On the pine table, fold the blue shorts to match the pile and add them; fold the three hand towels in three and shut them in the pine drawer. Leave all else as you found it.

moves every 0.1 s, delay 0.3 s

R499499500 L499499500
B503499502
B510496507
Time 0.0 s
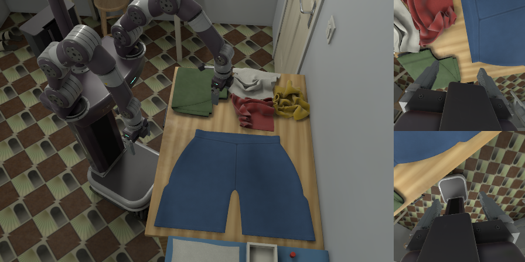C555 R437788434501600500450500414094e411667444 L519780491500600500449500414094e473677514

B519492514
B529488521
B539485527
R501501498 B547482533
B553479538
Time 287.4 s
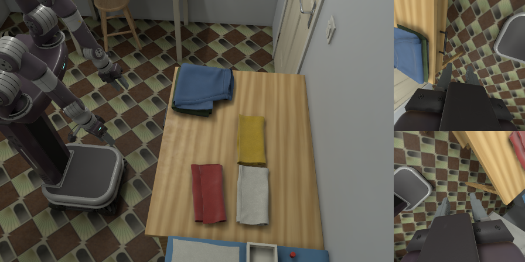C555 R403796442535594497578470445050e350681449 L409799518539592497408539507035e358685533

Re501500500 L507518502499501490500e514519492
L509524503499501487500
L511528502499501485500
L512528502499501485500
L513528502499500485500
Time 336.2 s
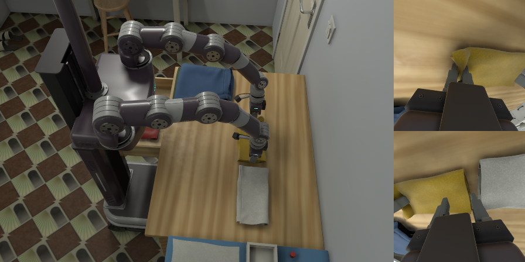C555 R556825443502599516489516402053e502724429 L561831491497596473491473404014e510730510

R499506499
R499503500
hold
R499500500500500500497
hold
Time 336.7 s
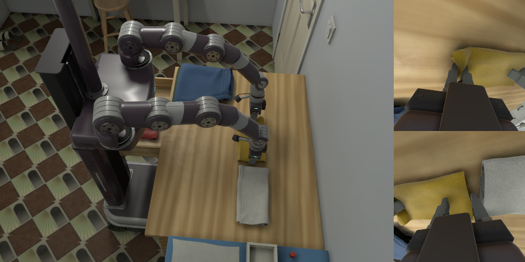C555 R556830443502599516489516402053e502729429 L561831491497596473491473404014e510730510

hold
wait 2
R499501500
R499501500500500500503
R499501500
R499501500500500500497
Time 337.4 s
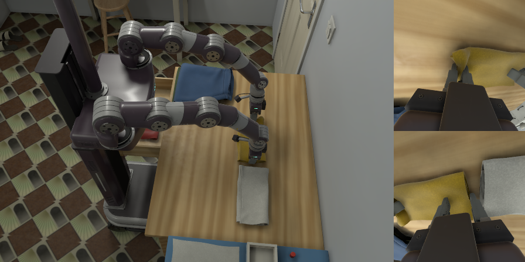C555 R556830443502599515489516402050e502729429 L561831491497596473491473404014e510730510

R499502500
hold
hold
hold
R498502500
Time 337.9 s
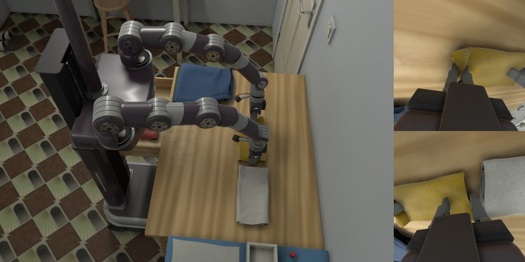C555 R556830443501599515489515402050e502730429 L561831491497596473491473404014e510730510

R498502500501500499503
hold
R499501500500500500497
hold
hold
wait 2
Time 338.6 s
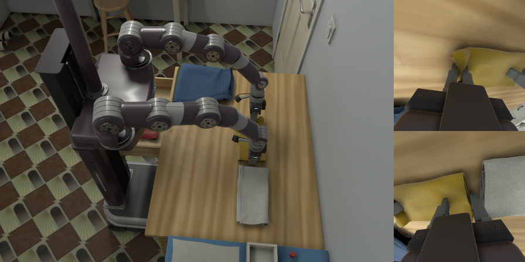C555 R556831444502599515489515402050e502730429 L561831491497596473491473404014e510730510

hold
R499501500
R499502500
hold
hold
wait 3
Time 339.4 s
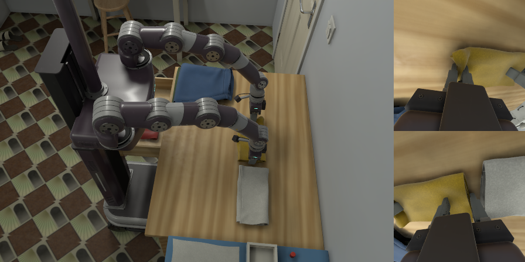C555 R556831444502599515489515402050e502731429 L561831491497596473491473404014e510731510

R499502501501500500494
R499502502
R499502502501500500494
R499501503502500500500
R498501503502500500494
R498502503502500499500
R499502503503500499494
R499501503503500500500
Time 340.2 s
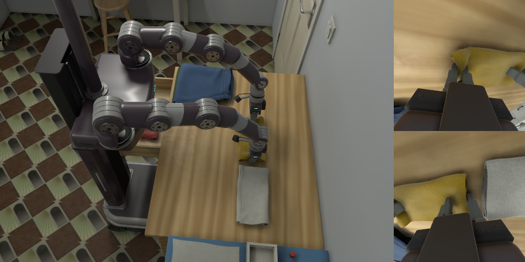C555 R557831445502598517489518402033e502731429 L560831491497596473491473404014e510731510

R498501502503500500493
R498502503503500500500
R498502503504500500493
R499501503504500500500
R498502502503500500491
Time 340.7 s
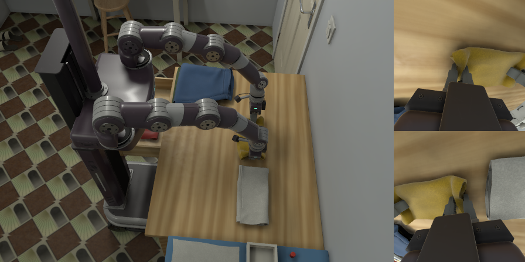C555 R557831446503597522489522403021e502731428 L560831491497596473491472404014e510731510

R498502501502500500491
R498502501500500500493
R498502501500500500493
R497502501500500500493
hold
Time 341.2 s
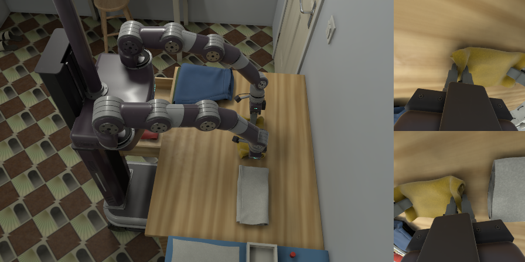C555 R557831447503596527489527404014e502731427 L560831491497596473491473404014e510731510

hold
R497503500500500501500
hold
hold
R497502500
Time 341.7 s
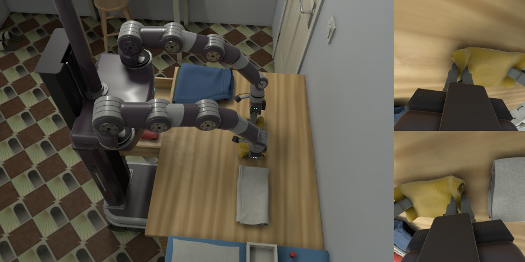C555 R557831447504596527489527404014e502731427 L560831491497596473491473404014e510731510

hold
hold
R497496500 L498494500501500500500
R497488500500499501500 L497486500
R496478501499498501500 L496476499501500500500
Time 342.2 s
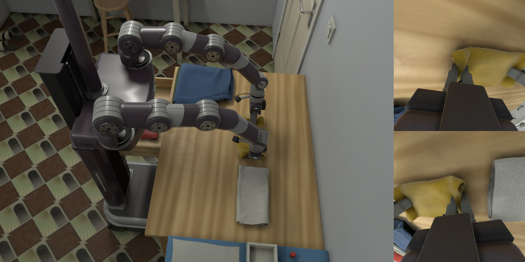C555 R557831447503596527489527404014e502731427 L560831491497596473491472404014e510731510

R495469500499498500500 L496468500
R493466500500498500500 L494464500
R489467500 L490466500
R484468499 L484467499
R478468499 L479468499
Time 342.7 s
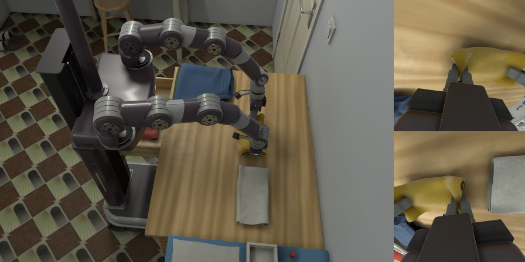C555 R556821447503596526491527404013e502717427 L559821491498596474492473404013e510716509

R473470499 L474470499
R469473498 L470473499
R468478499 L469478499
R468483499 L470483500
R469487499500500501500 L470487500
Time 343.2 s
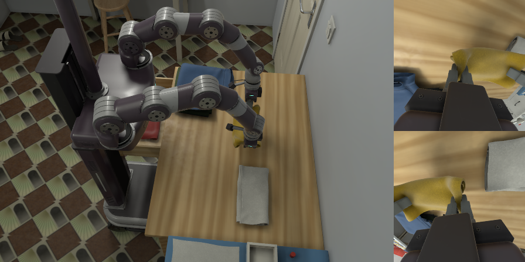C555 R546805447503596527492527404013e498695427 L550805491498596474492473404013e504695509

R469490500 L469490501
R468492500 L468492501501501500500
R466493500 L467492501
R464494501 L465493501
R463494501 L463494502
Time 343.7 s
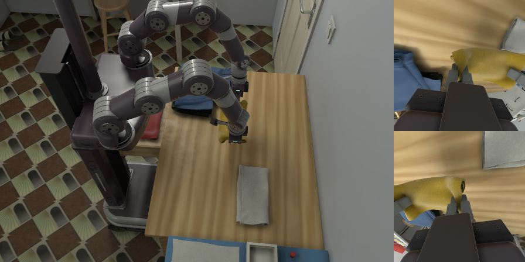C555 R530798447502596527492527404013e492682428 L534798491498596474491473404013e497683509

R461495501 L461495502
R462496501500501501500 L462496502
R468498500 L469498502
R477499500 L478499502
R488500500 L489499501
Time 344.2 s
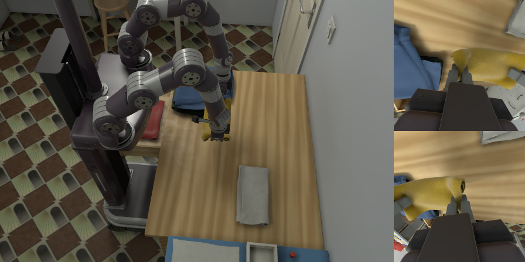C555 R512795448502596527491527404013e486674429 L515796492498597474491474404013e489676509

hold
hold
R499500499 L499499500
L499499500
hold
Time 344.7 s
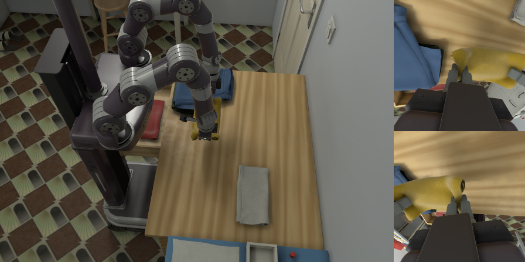C555 R504795448502596527490527404013e484673430 L508795492498596474491474404013e486675509

hold
B495503500
B487507500
B477512500
R496498502499500499500 B467517499
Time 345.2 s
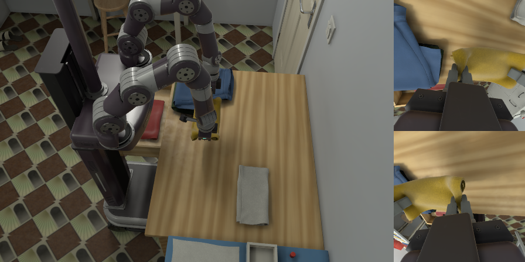C555 R504795448502596527490527404013e484673430 L508795492498597474491474404013e485675510

B458522499
B452525499
B446528500
B442530499
B439532499
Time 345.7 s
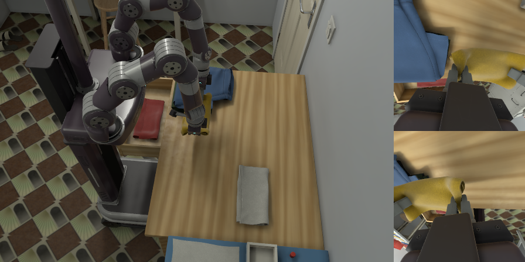C555 R489795458502596526490527404013e466673442 L492795502498597474491474404013e468674521

B438532499
B439532499
B441531499
B445529499
B451525500
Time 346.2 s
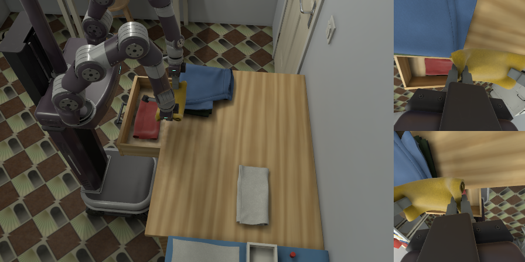C555 R459795477502596526490526404013e436673460 L463795520498596474490474404013e438675539

B459521500
B466518500
B475513499
B485508499
hold
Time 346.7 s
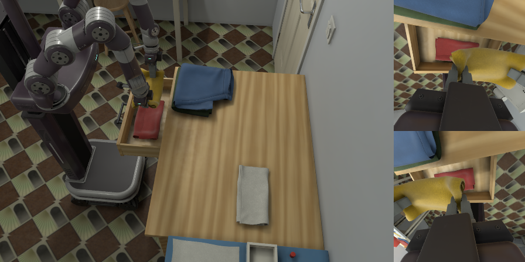C555 R434795493502596526490526404013e414673475 L439795536498596474490474404013e416675554

hold
hold
hold
hold
hold
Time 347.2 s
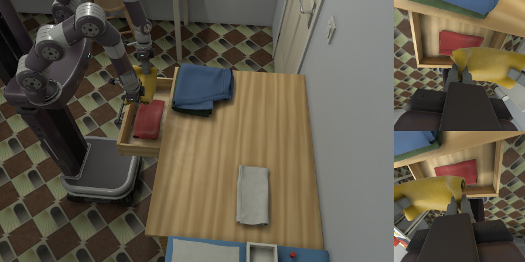C555 R430796495502596526490526404013e410673477 L434795539498597474490474404013e412675557

hold
hold
hold
hold
R498504500 L498504500
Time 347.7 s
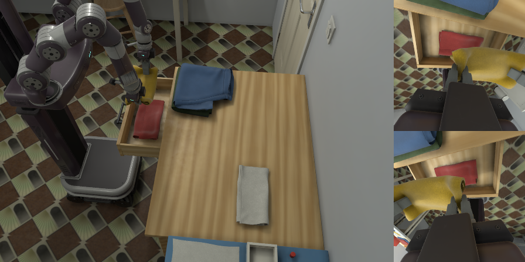C555 R429795496502596526490526404013e410673477 L434795539498596474490474404013e412675557

R497511501 L497511501
R497519502 L497519502500500500500
R498524502 L497524503
R498527502 L496527503
R497528501500499499500 L496527502
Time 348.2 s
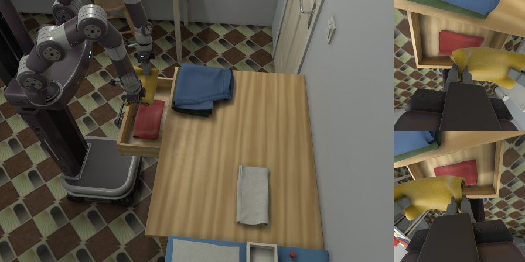C555 R429799496502596526490526404013e412677478 L434799539497596474490474404013e414679557

R497527501 L496527502
R497527501 L496527501500499500500
R498527501 L497527501
R499528500 L498527501
R499528500 L499527501
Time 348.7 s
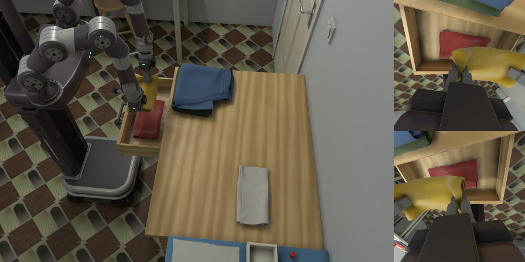C555 R428813497502596526491527404013e415691480 L433813540497596474490473404013e417692557

R498528499 L499527500
R498527499 L498527500
R498527499 L498527500
R499528500 L499527500
R500528500 L499527500
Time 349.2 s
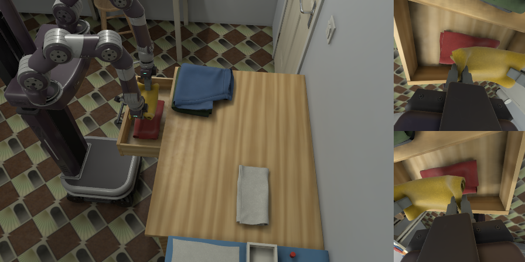C555 R428828497502596526491526404013e417706480 L432828541497596473491473404013e419707557

R500528500 L499527500
R500527499 L499527500
R501527499 L501527500
R503526499 L503526500
R503522499 L503521500
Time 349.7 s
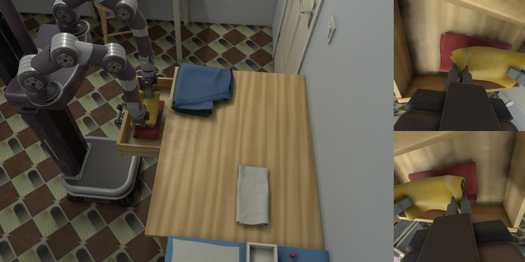C555 R428843497502596526491526404013e418720481 L432843541497596473491473404013e419722557

R503515499 L502514500
R501507499e503508500 L502506500
Re503502500
R499499500
hold
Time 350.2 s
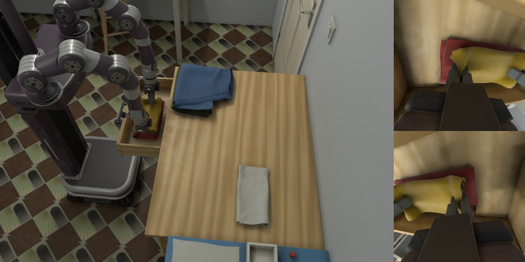C555 R430855497502596526491527404013e419730480 L434855541497596473491473404013e420732557

R499500499500500500510 L499499500500500500510
R499499498498500500500 L499499501502500499500
R499497496495500500524 L500497503505500499524
R499494492492500500500 L500493508509500499500
R498489488490500500505 L501489512511500499505
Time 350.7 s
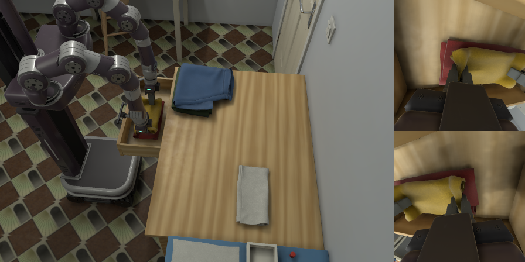C555 R430855497502597526490526404023e419730481 L434855541497596474491473404023e420731557

R498481490492500501500 L500481509508501499500
R498473494 L500473505
R498465498 L499465502
R498461499 L498461501
R498460499501499500500 L499460501
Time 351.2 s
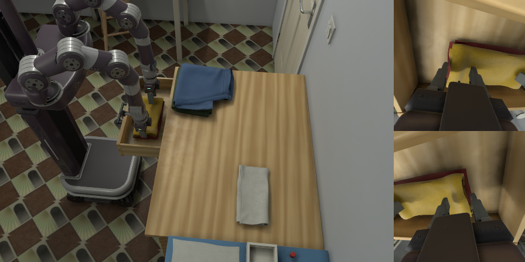C555 R429849493501599514490514401052e419721483 L434849545499599487490486401052e421722554

R499461498 L499461501499500501500
R500462499501500500500 L500462500
R501462499 L502462500499500501500
R501463499 L503462499
R502463499501500501500 L503463499
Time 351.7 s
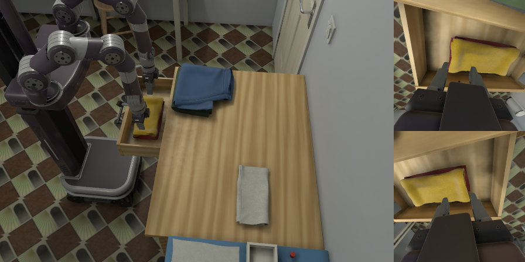C555 R430829492502599514491514401052e418701482 L434829545499599486490486401052e421702555

R504463499 L504463499499500500500
R504465499 L505464499
R502472499e496483498 L504471500e504473501
R501481499 L502480500
R500490499 L500490499
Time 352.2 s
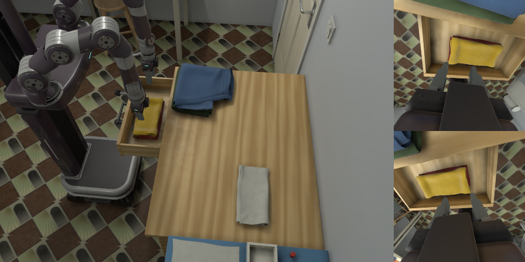C555 R432809492502599515491515402052e416683480 L437809545500599485490485402052e419684556

L499497499
R498499500
hold
hold
hold
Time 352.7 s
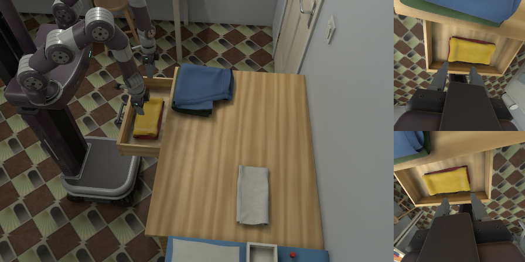C555 R433802491502599515491515402052e415678480 L438802545499599485490485402052e420679556

B504497500
B510492500
B517485499
R502500497501500500500 B524479499
B531474499
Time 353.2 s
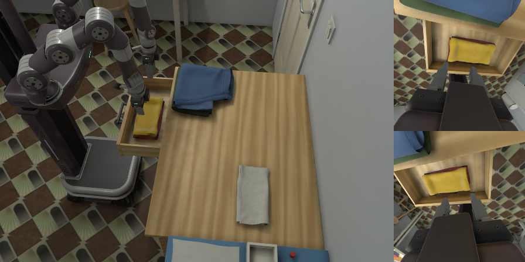C555 R434802491502599515491515402052e416678478 L439802544499599484490484402052e422679554

B537469499
B542465498
B547461498
B551458498
B553455498
